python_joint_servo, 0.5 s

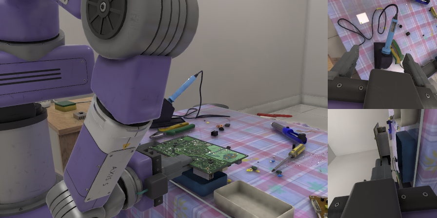R joints 79 87 -10 107 -86 -99 58, 251 -327 71, 100 8 -1, -1 0 -100, 1. L joints 35 46 29 109 -26 9 -28, 528 146 236, 41 -47 -78, -56 -81 18, 94. Torso joints 7. Camera -79 -738 317, 56 79 -25, 81 -58 -4
right.servo_j([1.378, 1.513, -0.176, 1.861, -1.495, -1.736, 1.006])
right.gripper.move(0.001)
left.servo_j([0.615, 0.797, 0.510, 1.908, -0.458, 0.152, -0.492])
left.gripper.move(0.094)
torso.move(0.007)

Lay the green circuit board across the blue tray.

right.servo_j([1.412, 1.537, -0.145, 1.816, -1.519, -1.707, 1.023])
right.gripper.move(0.000)
left.servo_j([0.615, 0.800, 0.508, 1.907, -0.459, 0.149, -0.493])
torso.move(0.008)
